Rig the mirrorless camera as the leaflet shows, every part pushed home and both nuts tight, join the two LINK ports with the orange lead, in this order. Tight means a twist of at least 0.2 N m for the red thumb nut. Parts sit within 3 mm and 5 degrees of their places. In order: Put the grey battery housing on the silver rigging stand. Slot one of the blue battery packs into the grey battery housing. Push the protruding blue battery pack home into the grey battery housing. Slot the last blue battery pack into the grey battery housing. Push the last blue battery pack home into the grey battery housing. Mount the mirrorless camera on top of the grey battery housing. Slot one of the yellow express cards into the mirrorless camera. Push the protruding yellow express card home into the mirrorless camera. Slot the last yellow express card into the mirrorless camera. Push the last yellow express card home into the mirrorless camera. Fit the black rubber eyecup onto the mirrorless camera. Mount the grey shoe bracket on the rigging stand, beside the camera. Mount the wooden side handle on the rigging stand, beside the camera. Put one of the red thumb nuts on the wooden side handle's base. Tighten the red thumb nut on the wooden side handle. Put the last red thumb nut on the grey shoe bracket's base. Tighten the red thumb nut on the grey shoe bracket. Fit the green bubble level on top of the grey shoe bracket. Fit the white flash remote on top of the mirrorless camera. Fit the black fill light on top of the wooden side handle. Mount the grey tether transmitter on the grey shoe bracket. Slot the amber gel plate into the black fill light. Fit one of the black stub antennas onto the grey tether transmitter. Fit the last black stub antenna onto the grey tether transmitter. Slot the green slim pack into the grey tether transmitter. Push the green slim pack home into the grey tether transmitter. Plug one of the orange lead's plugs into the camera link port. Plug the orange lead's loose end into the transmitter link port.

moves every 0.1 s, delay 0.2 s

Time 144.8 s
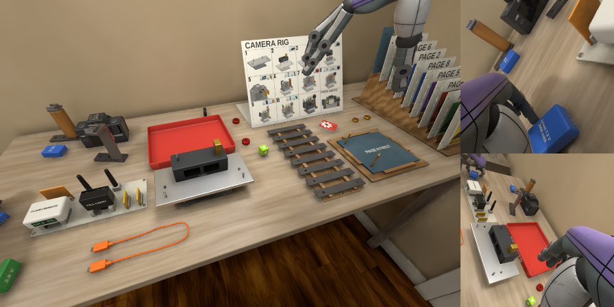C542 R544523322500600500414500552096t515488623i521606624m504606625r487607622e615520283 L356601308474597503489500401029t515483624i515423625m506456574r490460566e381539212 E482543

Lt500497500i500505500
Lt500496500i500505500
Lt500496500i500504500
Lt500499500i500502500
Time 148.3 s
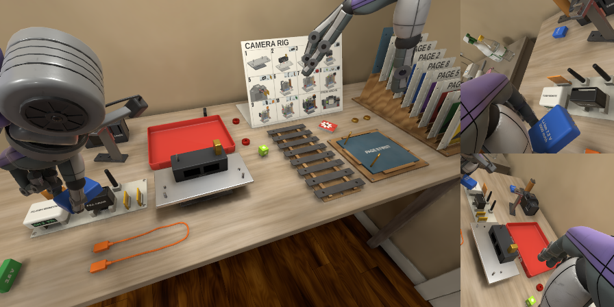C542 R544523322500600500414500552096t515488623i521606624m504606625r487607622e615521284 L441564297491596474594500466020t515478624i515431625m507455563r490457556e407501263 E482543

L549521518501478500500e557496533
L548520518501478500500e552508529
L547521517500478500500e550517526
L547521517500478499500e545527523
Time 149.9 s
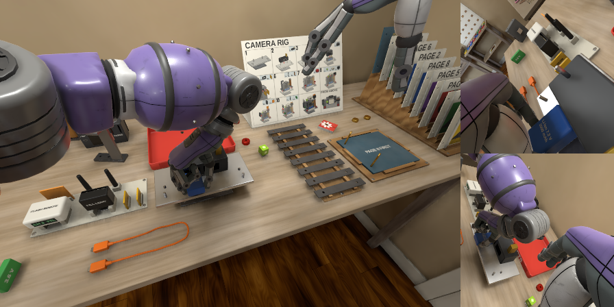C542 R544523322500600500414500552096t515488623i521606624m504606625r487607622e615521284 L482582318507597477594501533020t515478624i515431625m507455563r490457556e452518287 E482543

L499500503
L499500503
L499500503
L499500503
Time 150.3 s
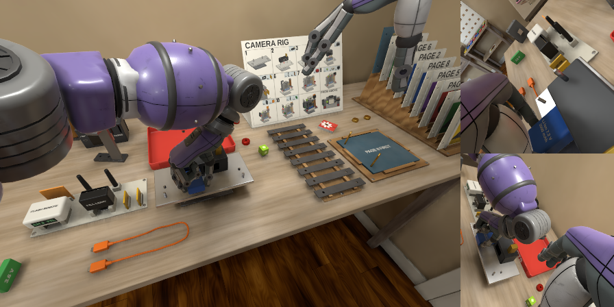C542 R544523322500600500414500552096t515488623i521606624m504606625r487607622e615521283 L481582319507597478594501533020t515478624i515431625m507455563r490457556e452518287 E482543

L499500503
L499500503t501482496r500499500
L500500502501500500500
hold
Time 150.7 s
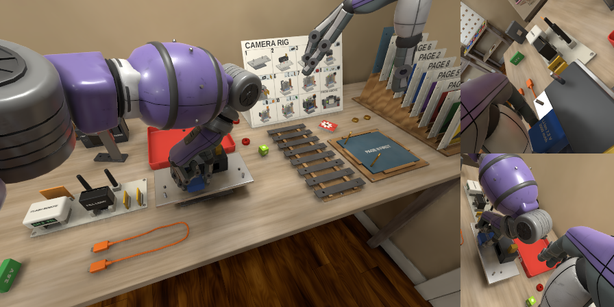C542 R544523322500600500414500552096t515488623i521606624m504606625r487607622e615521283 L481582320507597478594501533020t515478624i515431625m507455563r490457556e453518287 E482543

hold
hold
L499500502
L498500505
L498500506
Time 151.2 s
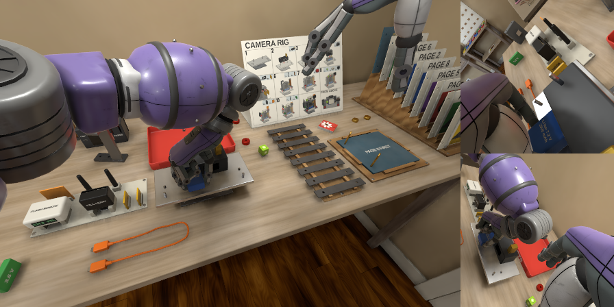C542 R544523322500600500414500552096t515488623i521606624m504606625r487607622e615521284 L481582321507597479594501533020t515478624i515431625m507455563r490456556e453518287 E482543

L498499506
L498499506
L498500506
hold
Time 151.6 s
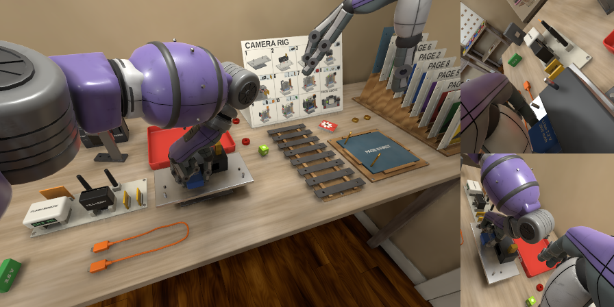C542 R544523322500600500414500552096t515488623i521606624m504606625r487607622e615521283 L480582323507597478594501533020t515478624i515431625m507455563r490456556e454519288 E482543

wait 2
Lt501491498i501509498
Lt500501500i500501500
Li500499500
Lt500501500i500499500
L500500501t500502500i500498500
Lt500502500i500498500
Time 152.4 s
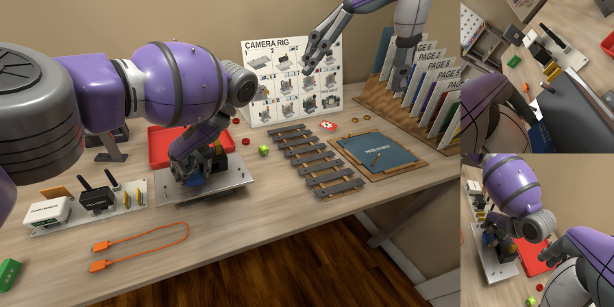C542 R544523322500600500414500552096t515488623i521606624m504606625r487607622e615521284 L480582324507597478594501533023t514480624i514429625m507455563r490456556e455519288 E482543

Lt501505500i501494500m500501504r500502504
Lt501504500m500501506r500503506
Lt501502500m500500506r500503507
Li500499500m500500506r500501505
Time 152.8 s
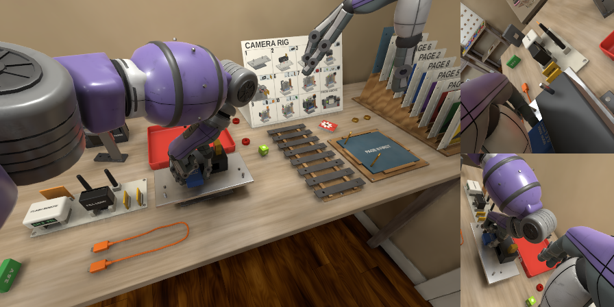C542 R544523322500600500414500552096t515488623i521606624m504606625r487607622e615521283 L480582325507597479594501533028t514483624i515424625m507456565r490458558e455519288 E482543

Lm500500505r500500504
Lm500501504
Lr500500502
Lm500500501
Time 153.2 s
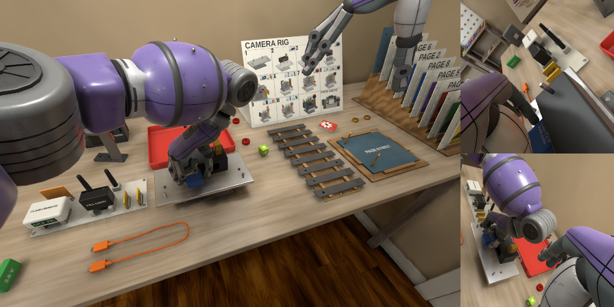C542 R544523322500600500414500552096t515488623i521606624m504606625r487607622e615521284 L480582324507597479594501533030t515484624i515422625m507456572r490460565e455519288 E482543

L501500497
L503500490
L504500486
L505500484
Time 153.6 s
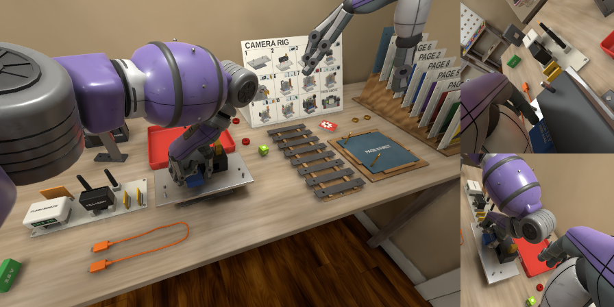C542 R544523322500600500414500552096t515488623i521606624m504606625r487607622e615521283 L480582323507597479594501533030t515484624i515422625m507456574r490460566e454519288 E482543

L508500489
L513500498
L516500505
L517500507e523501501
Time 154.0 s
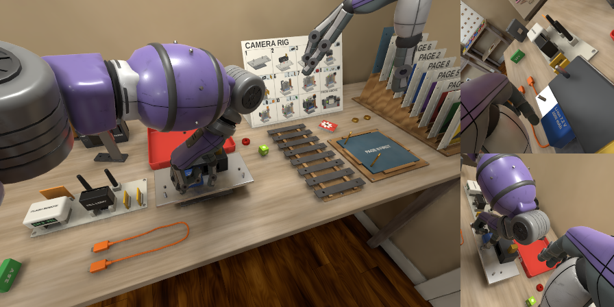C542 R544523322500600500414500552096t515488623i521606624m504606625r487607622e615521284 L484582319507597479594501533030t515484624i515422625m507456574r490460566e454518288 E482543

L513500508e522498500
L504500508
L499500509
L496500509
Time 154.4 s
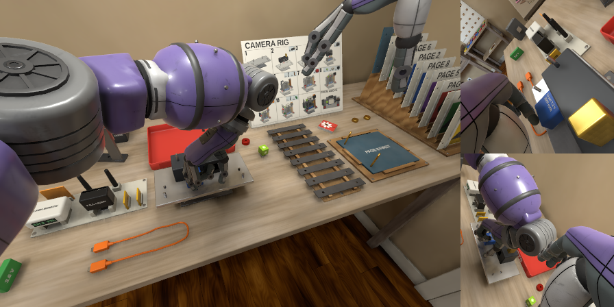C542 R544523323500600500414500552096t515488623i521606624m504606625r487607622e615521283 L489582322507597478594501533030t515484624i515422625m507456574r490460566e461519288 E482543

L497499510
L497500510
L497500510
L496500510i503503500
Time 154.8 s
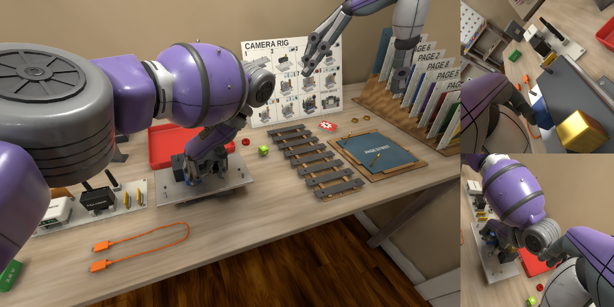C542 R544523323500600500414500552096t515488623i521606624m504606625r487607622e615521284 L488582325507597478594501534031t515484624i513420625m507456574r490460566e463520288 E482543

L495500511e506498499
L495500511
L496500511i504505500
L496500510
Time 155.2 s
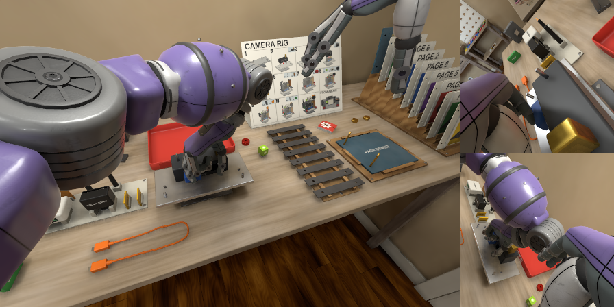C542 R544523323500600500414500552096t515488623i521606624m504606625r487607622e615521284 L487582328507597478594501534031t515484624i513420625m507456574r490460566e466520288 E482543

L496501509i504505500
Li504505500
Li505505500
hold
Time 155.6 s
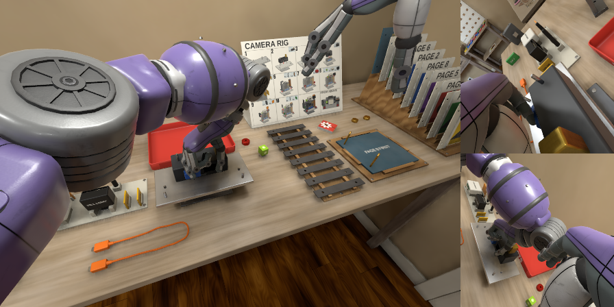C542 R544523323500600500414500552096t515488623i521606624m504606625r487607622e615521284 L486582330507597478594501534031t515484624i513421625m507456574r490460566e468521288 E482543

hold
L500497496500501500500i506505500
L501494487500502500500
L492493481500510499500i504505500
L479493477500518498500i499500500e450483498
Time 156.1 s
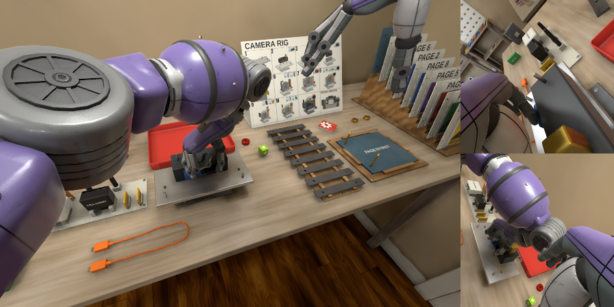C542 R544523323500600500414500552096t515488623i521606624m504606625r487607622e615521283 L487581327507597478594501534029t515484624i518425625m507456574r490460566e465519288 E482543

L466495479500525497500i496497500e442487495
L459497483500530496500i496496500e443480489
L458498486499531496500e450472483
L458497484499531497500e451475479
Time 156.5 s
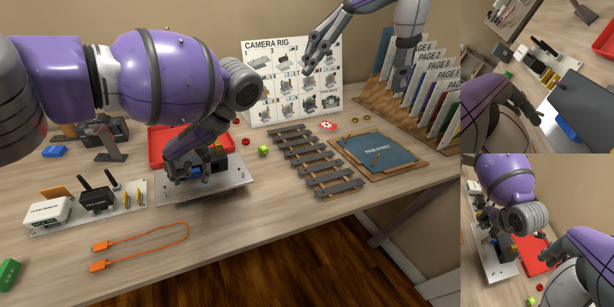C542 R544523322500600500414500552096t515488623i521606624m504606625r487607622e616521283 L475578319503597478600497501029t515484624i516424625m507456574r490460566e443511285 E482543

L459493483500531497500e449479474
L459489482500531497500e447481468
L462483480501530497500
L464476478502531496500
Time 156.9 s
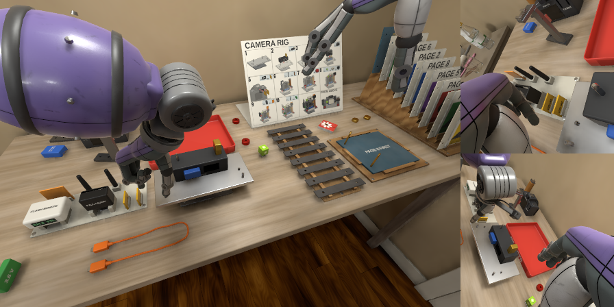C542 R544523322500600500414500552096t515488623i521606624m504606625r487607622e615521283 L457576312497597478590493458030t515484624i515423625m507456574r490460566e421501274 E482543

L467469477502531496500
L467463475503531496500
L469460474503531496500e448510429
L469459474503531496500e453527428
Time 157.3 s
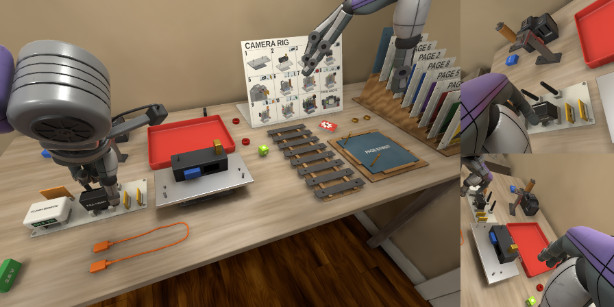C542 R544523323500600500414500552096t515488623i521606624m504606625r487607622e615521283 L443564302494598484563491423030t515484624i515423625m507456574r490460566e399497251 E482543

L468459474503530496500e463531427
L468459474503530496500e474530429
L468458474503530496500e484528436
L468458473502531496500e491525444
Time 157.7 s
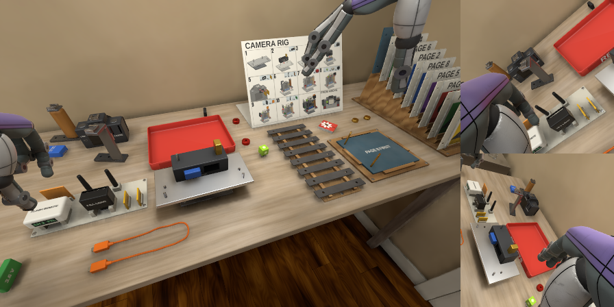C542 R544523323500600500414500552096t515488623i521606624m504606625r487607622e616521283 L430546292494600492523493403030t515484624i515423625m507456574r490460566e384508220 E482543

L468459474503531496500e497521457
L469460475503531496500
L475468480502525497500
L483477486501517498500
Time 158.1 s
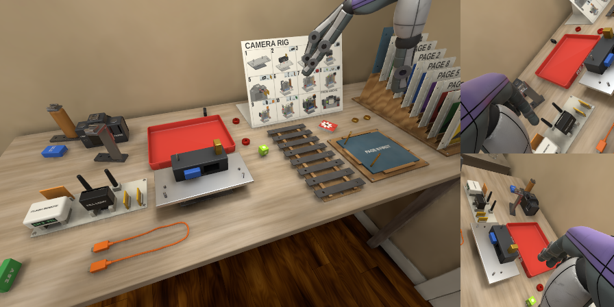C542 R544523322500600500414500552096t515488623i521606624m504606625r487607622e615521283 L417529281498600499479498402030t515484624i515423625m507456574r490460566e382517201 E482543

L491488494500509499500
L497496498
hold
hold
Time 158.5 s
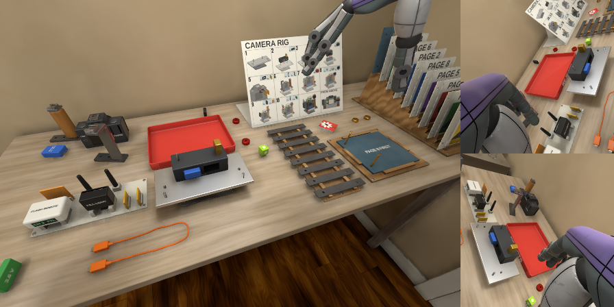C542 R544523322500600500414500552096t515488623i521606624m504606625r487607622e615521283 L413523277501600500463500407030t515484624i515423625m507456574r490460566e382517199 E482543

hold
B501503503
B503507507
B505513513
B507518518
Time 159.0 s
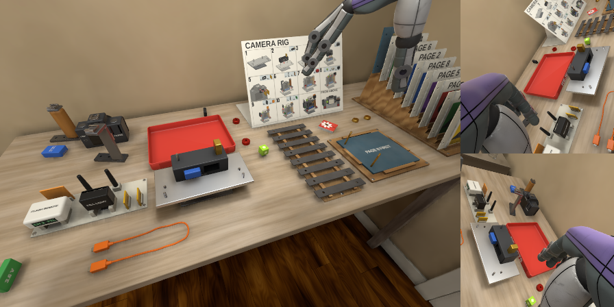C542 R544523322500600500414500552096t515488623i521606624m504606625r487607622e614521284 L413523277500600500464500407030t515484624i515423625m507456574r490460566e381517198 E482543

B510523523
B511528527
B512531530
B513534533
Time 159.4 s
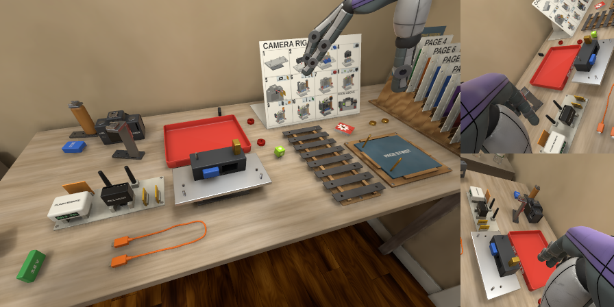C542 R544523323500600500414500552096t515488623i521606624m504606625r487607622e613521285 L413523277500600500464500407030t515484624i515423625m507456574r490460566e380517198 E482543

B514536535
B515538538
B516539538
B515539538
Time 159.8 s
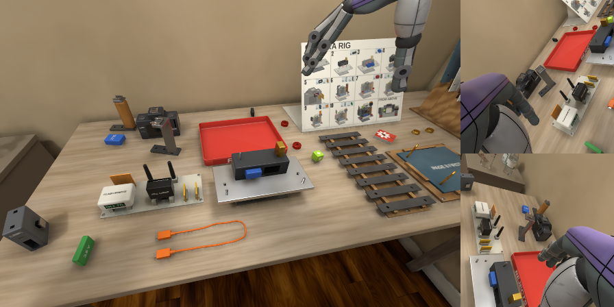C542 R544523322500600500414500552096t515488623i521606624m504606625r487607622e612521285 L413523277500600500464500407030t515484624i515423625m507456574r490460566e379517197 E482543

B515539538
B514537536
B513534533
B512531530
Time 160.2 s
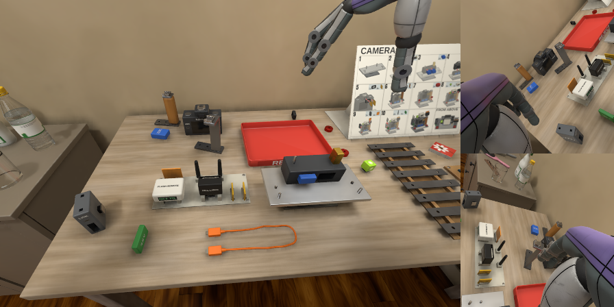C542 R544523322500600500414500552096t515488623i521606624m504606625r487607622e613521285 L413523277500600500464500407030t515484624i515423625m507456574r490460566e380517197 E482543

B511527527
B509522522
B507518518
B505513513
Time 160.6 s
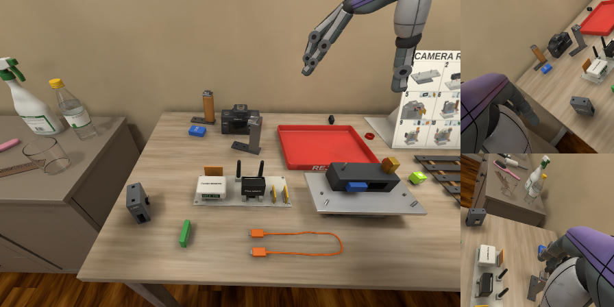C542 R544523322500600500414500552096t515488623i521606624m504606625r487607622e614521284 L413523277500600500464500407030t515484624i515423625m507456574r490460566e381517198 E482543

B503507508
hold
hold
hold
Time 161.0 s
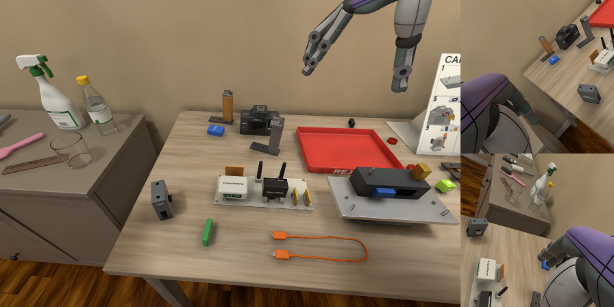C542 R544523322500600500414500552096t515488623i521606624m504606625r487607622e616521284 L413523277500600500464500407030t515484624i515423625m507456574r490460566e382517199 E482543

hold
hold
hold
Ri498500500m500487500r500495501
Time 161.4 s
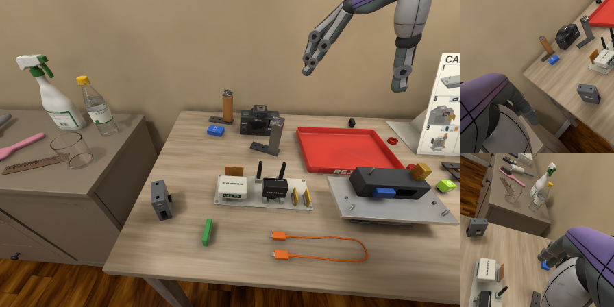C542 R544523322500600500414500552096t515488623i521606624m504606625r487607622e615521284 L413523277500600500464500407030t515484624i515423625m507456574r490460566e382517199 E482543

Ri496500500m500461491r500472499
Ri495500500m501443468r501440477
Rm502453454r502441452
Ri498500500m502477460r505467451
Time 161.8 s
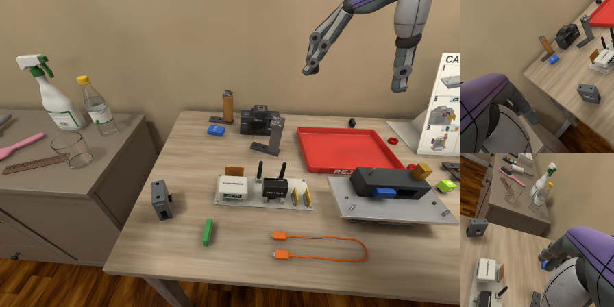C542 R544523322500600500414500552089t515488623i518605624m504579621r487588622e615521283 L413523277500600500464500407030t515484624i515423625m507456574r490460566e382517199 E482543

Rr502492467
Rm501499492
Rm500500498r500500495
R498503503500502500500t500504501i500496501r500500498
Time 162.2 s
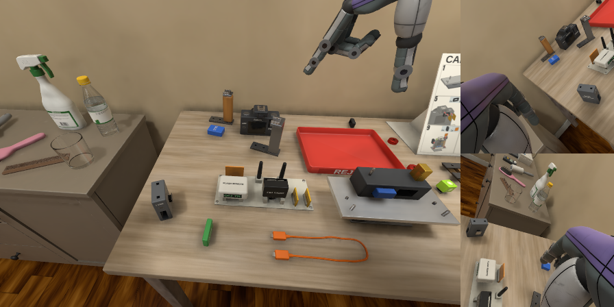C542 R544523322500600500414500552072t515488623i516605624m506544576r490541569e615521283 L413523277500600500464500407030t515484624i515423625m507456574r490460566e382517199 E482543

R492509511500506501500t500510501i500490501
R484517521499510502500t500511501i500489501
R476524530499515503500t500513500i500487500
R472530536499519504500t500512500i500487500
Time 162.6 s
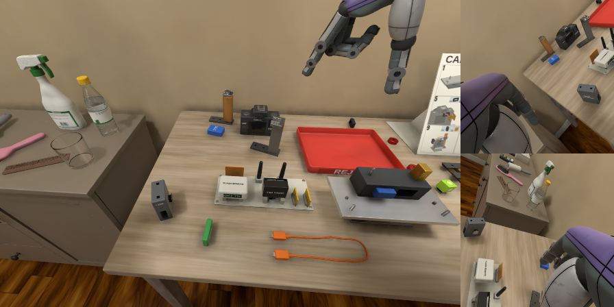C542 R542525325499600500417499556061t515495624i516598625m506544575r490540566e614521286 L413523277500600500464500407030t515484624i515423625m507456574r490460566e382517199 E482543

R470531538499520505500i500498500
R470531538499520505500t500512500i500488500m500500499r500500499
R470532538499520504500t500502500i500498500r500499500
R470532538499520504500t500507500i500492500r500500499e476508524
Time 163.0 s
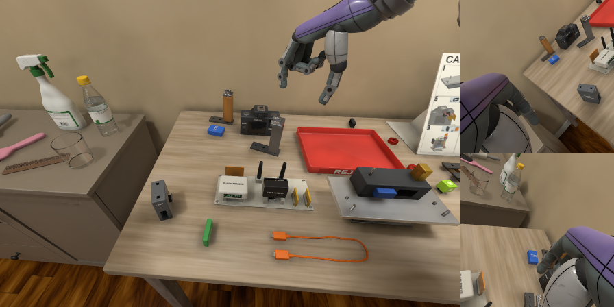C542 R530537340493600498435497576043t515508624i516587625m506544575r490540566e607525294 L413523277500600500464500407030t515484624i515423625m507456574r490460566e382517199 E482543

R470532539499520504500t500499500i500501500r500500501e475508523
R471530538500520504500m500500501
R470532539500521504500
R470532539500521504500
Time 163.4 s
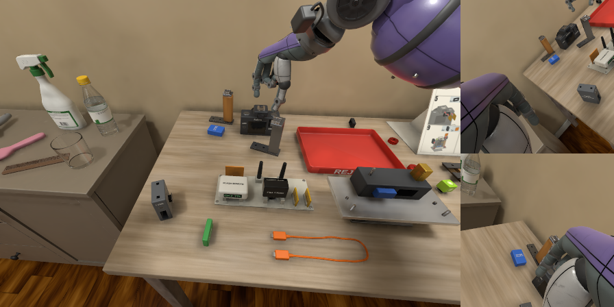C542 R517550355488599498458497591034t515513624i516581625m506544574r490540566e596528304 L413523277500600500464500407030t515484624i515423625m507456574r490460566e382517199 E482543

R470532538499521504500
R470532538499520504500r500500499
R470532538500520504500
R470532538500521504500e452511515
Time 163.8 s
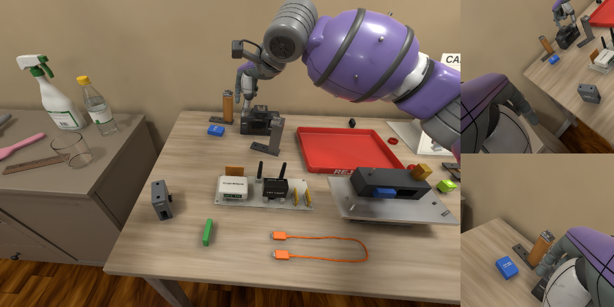C542 R504563371482598500486497599037t515511624i516582625m506544575r490540567e580535313 L413523277500600500464500407030t515484624i515423625m507456574r490460566e382517199 E482543

R471531538500520504500e450509512
R472531536500519504500e447510509
R476534531499517504500e451512504
R483531522500513503500
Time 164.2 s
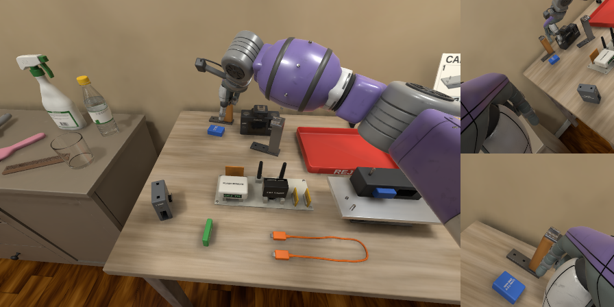C542 R492576386477597505514499599037t515511624i516582625m506544575r490540566e559539318 L413523277500600500464500407030t515484624i515423625m507456574r490460566e382517199 E482543

R492524511
R498515504
R500507501
hold
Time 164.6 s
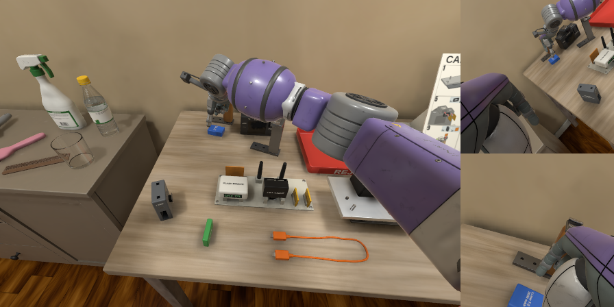C542 R485588394475597507528500596037t515511624i516582625m506544575r490540566e549543318 L413523277500600500464500407030t515484624i515423625m507456574r490460566e382517199 E482543

hold
R501500500
R500502501
R498507503
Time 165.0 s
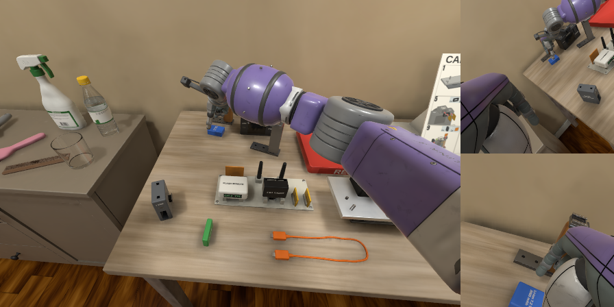C542 R485589394475597508529500596037t515511624i516582625m506544575r490540566e549543317 L413523277500600500464500407030t515484624i515423625m507456574r490460566e382517199 E482543

R496512506
R495517509500501500500
R495520509
R497519506
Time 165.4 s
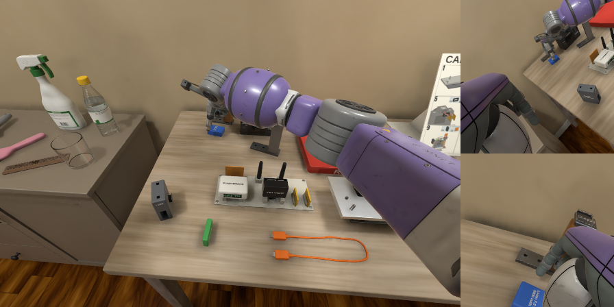C542 R484593396475597507529500596037t515511624i516582625m506544575r490540566e545545317 L413523277500600500464500407030t515484624i515423625m507456574r490460566e382517199 E482543

R499515502
R500511500
R500508500
hold
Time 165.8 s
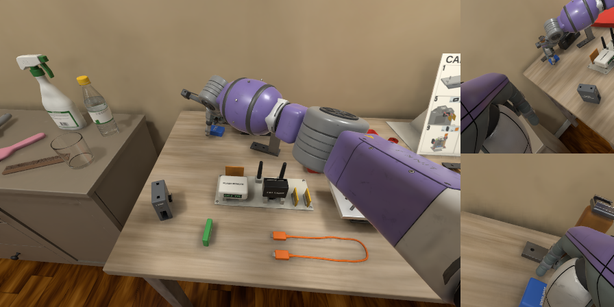C542 R483600398475597508529500596037t515511624i516582625m506544575r490540566e541548316 L413523277500600500464500407030t515484624i515423625m507456574r490460566e382517199 E482543

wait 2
Rt500504500i500496500
Rt500505500i500495500
hold
Rt500504500i500495500
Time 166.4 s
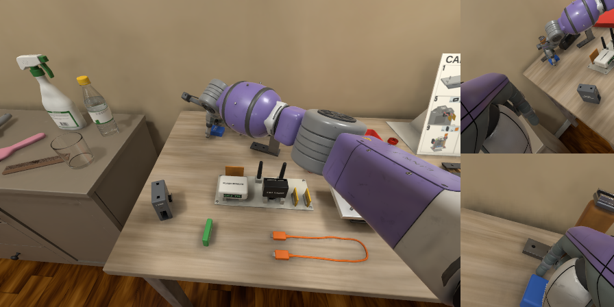C542 R483601398475597508529500596034t515513624i516580625m506544575r490540566e541548316 L413523277500600500464500407030t515484624i515423625m507456574r490460566e382517199 E482543

Rt500504500i500495500
hold
Rt500504500i500495500
Rt499504500i499495500
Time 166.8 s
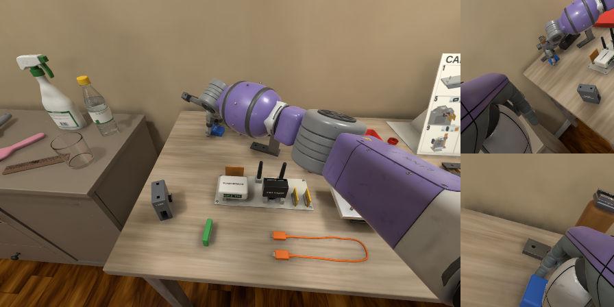C542 R483601398475597508529500596026t515518624i516574625m506544575r490540566e541548316 L413523277500600500464500407030t515484624i515423625m507456574r490460566e382517199 E482543

Rt499504500i499495500
Rt500501500i500498500
Rt501508498i501491498m500500498r500500499
Rt501515497i502485496m500500497r500500497
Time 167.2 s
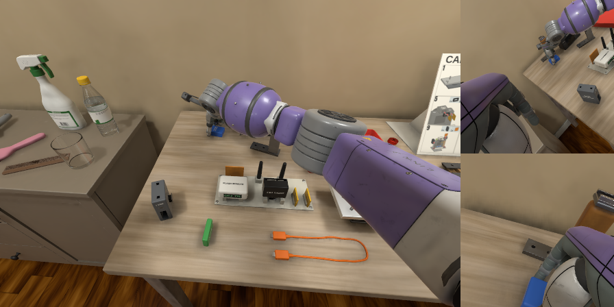C542 R483601398475597508529500596021t515521624i515570625m506544574r490540565e541548316 L413523277500600500464500407030t515484624i515423625m507456574r490460566e382517199 E482543

Rt502519496i503482495m500500497
Ri502483495m500500497r500500497
Rt501519496i502481495m500500497r500500497
Rm500500497
Rm500500497r500500497
R500497500
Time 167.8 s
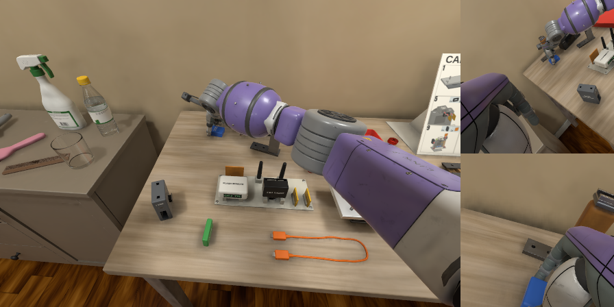C542 R483601398475597508529500596020t515522624i515569625m506544569r490540561e541548316 L413523277500600500464500407030t515484624i515423625m507456574r490460566e382517199 E482543

R500491500t502519495m500500497r500501497
R502483496500499500500
R508475487500496500500m500500497r500501498e529490504
R515471477500492500500
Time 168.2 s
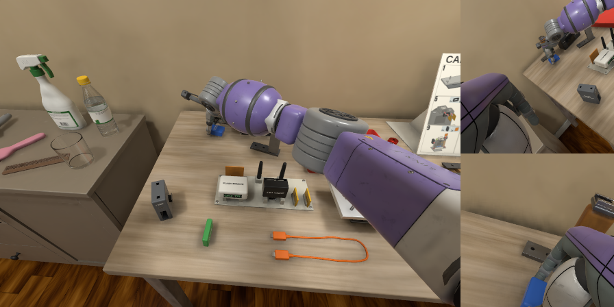C542 R483597397475597508529500596020t515522624i515569625m506544566r490541558e543547316 L413523277500600500464500407030t515484624i515423625m507456574r490460566e382517199 E482543

R521473466499487500500
R524475459499485500500m500501498r500501499
R526476456499484500500
R527476455499483500500e556488486
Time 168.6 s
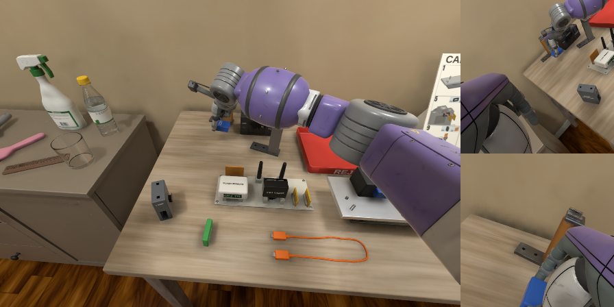C542 R491586385474596504514499599020t515522624i515569625m506544564r490542556e564544316 L413523277500600500464500407030t515484624i515423625m507456574r490460566e382517199 E482543

R527476455499483500500
R526476456499484500500
R525476456499484500500
R526476456499483500500
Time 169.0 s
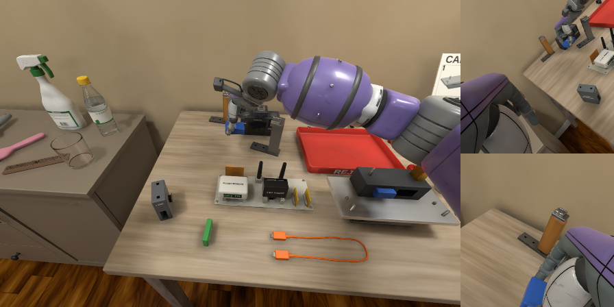C542 R502576366474597498491499600020t515522624i515569625m506545562r490542556e585540310 L413523277500600500464500407030t515484624i515423625m507456574r490460566e382517199 E482543

R526476456499483500500t500519496r500501500
R526475456498483500500
R526475456498483500500
R526476456499483500500
